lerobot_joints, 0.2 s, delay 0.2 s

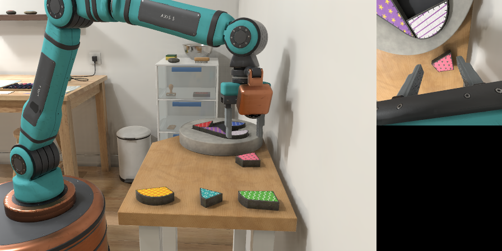R joints 30 22 81 -5 74 59, 764 -428 70, 0 -9 -100, 100 4 0, 65. Camera 600 -1197 329, 3 95 -30, 100 -4 0
{"j1.pos": 30.1, "j2.pos": 21.8, "j3.pos": 81.1, "j4.pos": -4.7, "j5.pos": 74.0, "j6.pos": 58.6, "grip.pos": 59}

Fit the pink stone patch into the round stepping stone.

{"j1.pos": 32.2, "j2.pos": 24.3, "j3.pos": 78.2, "j4.pos": -0.2, "j5.pos": 77.2, "j6.pos": 55.4, "grip.pos": 59}
